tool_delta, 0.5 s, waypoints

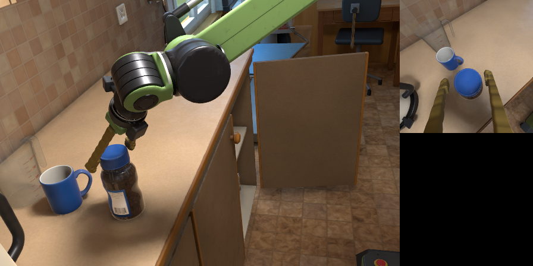R -249 438 712, -46 79 42, 68 1 73, 88. Camera 1517, -6 50 87, 99 12 0

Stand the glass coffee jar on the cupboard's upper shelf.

R499499502521533478500
